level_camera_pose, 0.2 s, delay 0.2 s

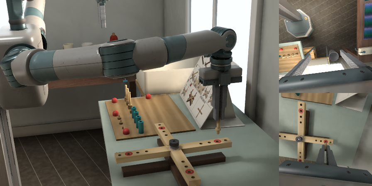R 244 500 1114, 0 100 0, 98 0 19, 8. L -219 328 2029, 0 100 0, -19 0 98, 128. Base. Camera 673, -1 34 94, 100 4 0
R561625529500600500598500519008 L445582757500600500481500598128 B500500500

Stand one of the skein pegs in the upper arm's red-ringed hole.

R561627528500600500598500519000
